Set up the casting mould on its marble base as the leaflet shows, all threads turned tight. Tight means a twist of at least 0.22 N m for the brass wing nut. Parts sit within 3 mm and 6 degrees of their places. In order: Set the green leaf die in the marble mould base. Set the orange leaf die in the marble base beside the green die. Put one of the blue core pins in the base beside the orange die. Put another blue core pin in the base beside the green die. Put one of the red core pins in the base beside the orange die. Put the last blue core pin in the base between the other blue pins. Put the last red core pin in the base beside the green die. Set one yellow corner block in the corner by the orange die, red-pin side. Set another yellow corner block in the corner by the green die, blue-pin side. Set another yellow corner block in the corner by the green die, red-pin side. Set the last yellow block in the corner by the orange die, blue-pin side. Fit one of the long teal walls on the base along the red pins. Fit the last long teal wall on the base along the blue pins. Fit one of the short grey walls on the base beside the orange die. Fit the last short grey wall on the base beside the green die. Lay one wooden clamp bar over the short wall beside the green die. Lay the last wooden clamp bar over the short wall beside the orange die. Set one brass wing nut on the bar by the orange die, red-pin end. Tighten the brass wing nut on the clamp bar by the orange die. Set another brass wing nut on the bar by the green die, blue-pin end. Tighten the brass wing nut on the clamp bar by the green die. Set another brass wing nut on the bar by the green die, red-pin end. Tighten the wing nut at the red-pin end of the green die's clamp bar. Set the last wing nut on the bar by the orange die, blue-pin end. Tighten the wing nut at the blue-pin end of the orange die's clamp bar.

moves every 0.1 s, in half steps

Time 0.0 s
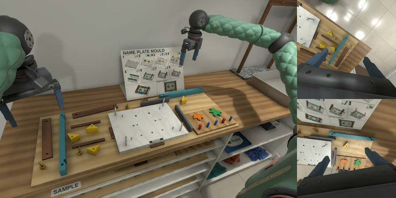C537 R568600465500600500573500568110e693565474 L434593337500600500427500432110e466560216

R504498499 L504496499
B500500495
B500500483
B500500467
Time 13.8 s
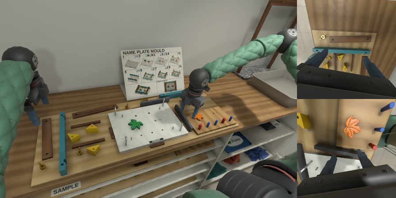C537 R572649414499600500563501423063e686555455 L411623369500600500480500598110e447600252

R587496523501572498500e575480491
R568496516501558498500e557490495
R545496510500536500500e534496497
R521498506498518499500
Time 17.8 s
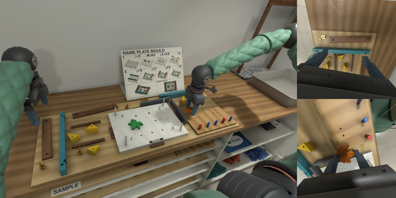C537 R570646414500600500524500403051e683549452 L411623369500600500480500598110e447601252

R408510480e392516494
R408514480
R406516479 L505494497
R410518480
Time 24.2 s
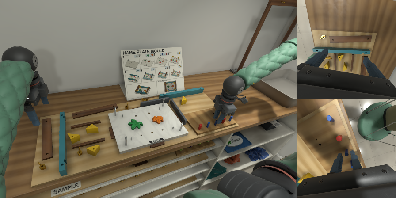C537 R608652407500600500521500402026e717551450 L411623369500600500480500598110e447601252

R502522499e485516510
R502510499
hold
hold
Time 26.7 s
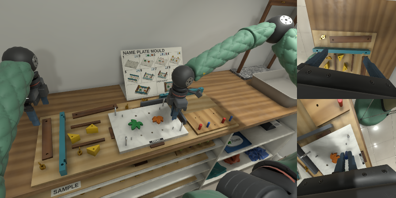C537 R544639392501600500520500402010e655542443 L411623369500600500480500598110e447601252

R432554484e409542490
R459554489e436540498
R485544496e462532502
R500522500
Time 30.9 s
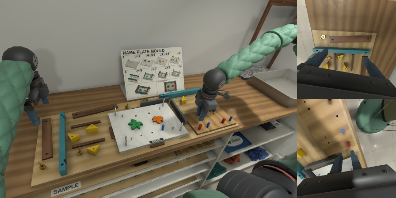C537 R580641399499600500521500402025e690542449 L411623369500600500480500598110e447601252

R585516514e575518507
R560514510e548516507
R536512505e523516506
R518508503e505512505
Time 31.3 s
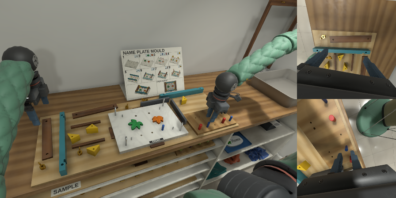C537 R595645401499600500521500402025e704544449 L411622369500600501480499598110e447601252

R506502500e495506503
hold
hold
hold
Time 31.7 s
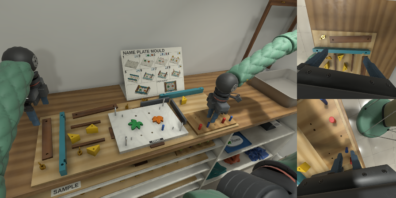C537 R596646402500600500521500402025e704544449 L411623369500600500480500598110e447601252

hold
hold
R501518498
R501538496498500499500
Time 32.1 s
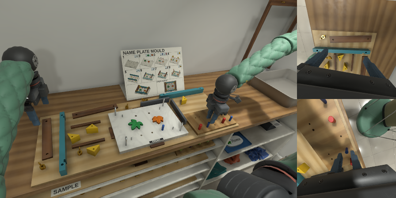C537 R596649402500600500521500402025e703545450 L411623369500600501480499598110e447601252

R503544497
R504538499
R504520499
R502506499
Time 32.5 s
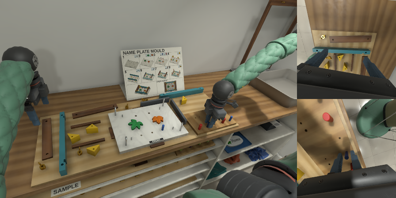C537 R597656402500600499521499402025e701550452 L411623369500600500480500598110e447601252

Re489498501
R502498499500500500474
hold
R502498499
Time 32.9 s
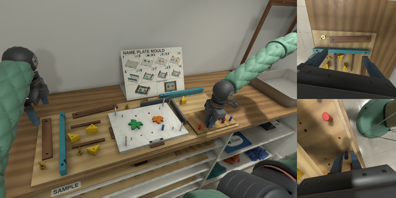C537 R597656401500600499521499402016e700549452 L411623369500600501480500598110e447601252

hold
hold
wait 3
R502478501
R500456500
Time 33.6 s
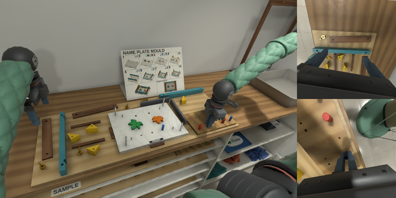C537 R597655401500600499521499402010e701548452 L411623369500600500480500598110e447601252

R493432496
R479418492e494466482
R456416486e466462481
R434430483e437468487
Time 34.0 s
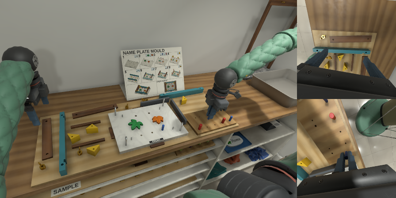C537 R591639400500600499521499402010e700541448 L411623369500600500480499598110e447601252

R414452479e411478493
R405470475e394490493
R401490474e388500493
R401500474e386506492
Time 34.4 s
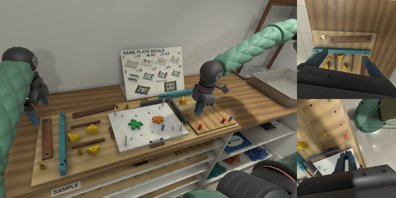C537 R571632395501600499521499402010e680536445 L411623369500600500480500598110e447601252

R403508474e387512491
R406514473e389518489
R404518472e388524487
R405522475e391528483
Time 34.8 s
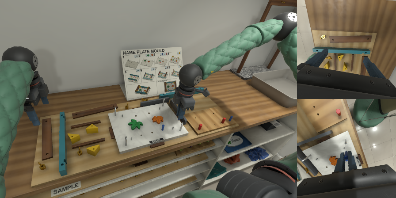C537 R552634390501600499521499402010e657538442 L411623369500600500480500598110e447601252

R403524474e392532479
R403524474e392538478
R403524474e395538474
R407526475499500502500e400540471
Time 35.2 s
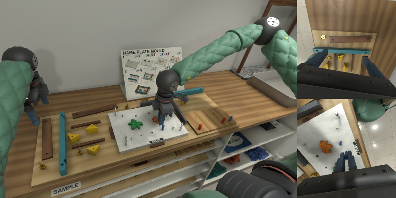C537 R531640385501600499521499402010e636544436 L411623369500600500480500598110e447600252

R413530477e406544471
R423530479e416544472
R446528486
R473524491
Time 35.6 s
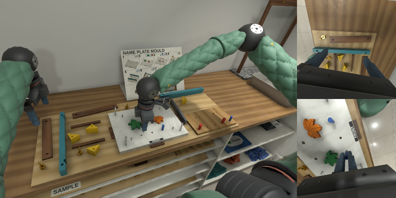C537 R511648380501600499521499402010e620551431 L411623369500600500480500598110e447601252

R493512496
R500502500
hold
hold
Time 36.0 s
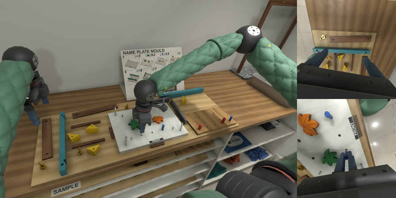C537 R510650380500600499521499402010e619552430 L411623369500600500480499598110e447601252

hold
hold
hold
R504496499
hold
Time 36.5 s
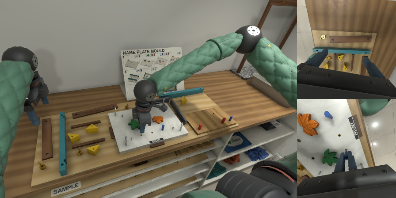C537 R510650380500600499521499402010e619552430 L411623369500600500480500598110e447601252

hold
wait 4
R502500499
R502504499
R502508499
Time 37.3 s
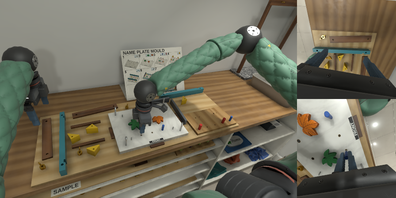C537 R510651380500600499521499402010e619552430 L411623369500600500480500598110e447601252

R502508499
R502508499
R502508499
R502510499
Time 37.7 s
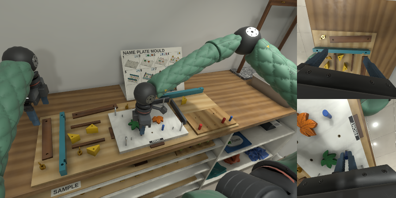C537 R510653380500600499521499402010e618553431 L411623369500600500480500598110e447601252

R502510499
R502506499
hold
R502498499500500500510
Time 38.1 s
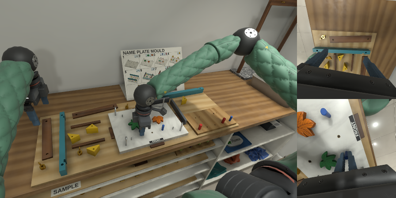C537 R510655380500600499521499402010e617554431 L411623369500600500480500598110e447601252

hold
hold
hold
hold
hold
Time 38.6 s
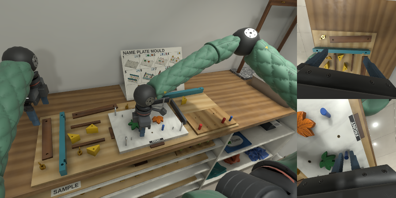C537 R510655380500600499521499402020e617555431 L411623369500600500480500598110e447601252

R506476500501500502508
R514456502
R535438509500500500500
R558434515
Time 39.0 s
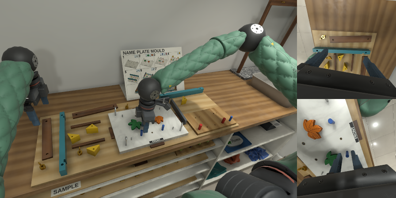C537 R515646381500600499521499402028e622550432 L411623369500600501480499598110e447601252

R581442524e568466524
R595458525
R604472528
R604484528
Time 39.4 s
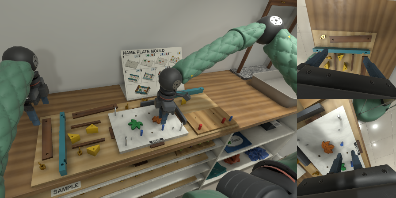C537 R535638387499600499521499402028e641542438 L411623369500600501480499598110e447600252

R604492530
R604498528e585494525
R606500528
R606502528
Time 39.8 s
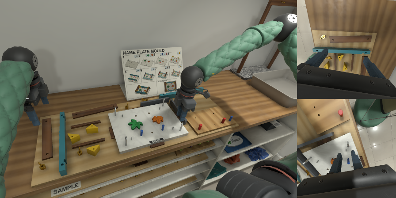C537 R557638393499600499521499402028e663539444 L411623369500600501480499598110e447601252

R606508528
R604510530e589506517
R604510530
R604510528502500499500
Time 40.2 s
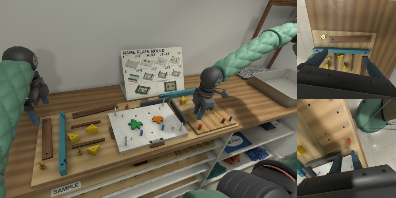C537 R580640400500600499521499402028e686540448 L411623369500600501480499598110e447600252

R603512525
R604512528e602518504
R604512528e606520499
R606512530e611524494
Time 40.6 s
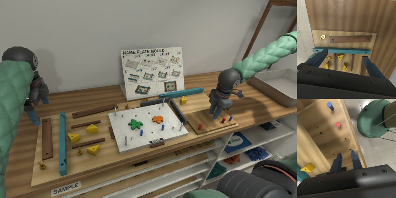C537 R602644406500600500521500402028e710544448 L411623369500600501480500598110e447601252

R597510526e601530494
R591510524e596530490
R568506518e571522490
R546504512e546514491
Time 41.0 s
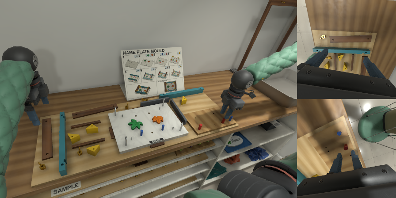C537 R619646411500600500521500402028e732549445 L411623369500600501480499598110e447601252

R524500504
hold
hold
hold
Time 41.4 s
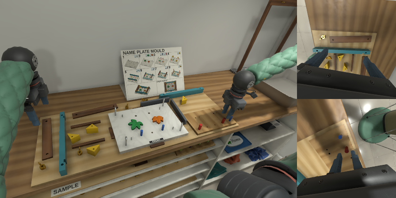C537 R620646411500600500521500402028e735549444 L411623369500600500480500598110e447601252

hold
hold
hold
hold
R502518499
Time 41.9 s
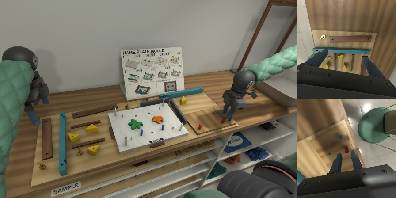C537 R620646411500600500521500402028e735549444 L411623369500600500480500598110e447601252

R504538499
R504546499499500502500
R502538499
R503522497e483508510
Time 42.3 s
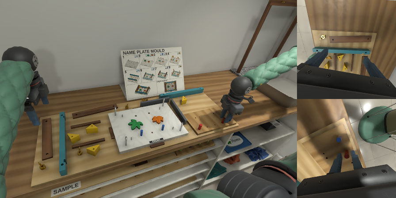C537 R621655412500600500521500402028e733555447 L411623369500600500480500598110e447601252

Re486498505
hold
R501496498500500500471
R502498501
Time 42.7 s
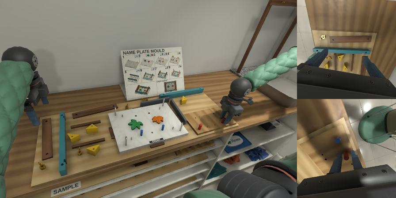C537 R621656411500600500521500402026e732554448 L411623369500600501480499598110e447601252

hold
hold
hold
hold
R501480498
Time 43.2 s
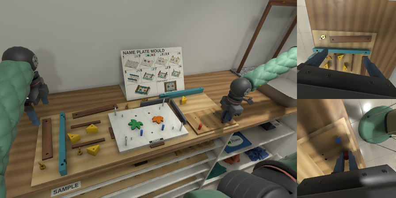C537 R621656411500600500521500402013e733554447 L411623369500600500480500598110e447601252

R496460499
R475450502
R447452505
R420464506e410472513
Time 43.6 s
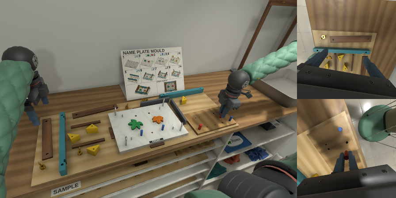C537 R612646412500600500521500402013e728550447 L411623369500600501480499598110e447601252

R401476507e392476517
R392486509e383488519
R392490509e386498517
R397494508e389502514
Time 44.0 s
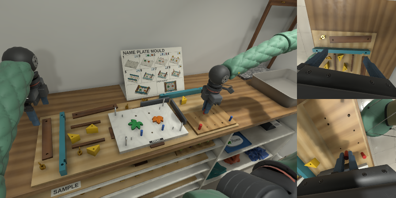C537 R589643414500600499521499402013e706545450 L411623369500600500480500598110e447601252

R397496508e387506511
R394496509e388510508
R392498509e389514504
R394498509e392518500
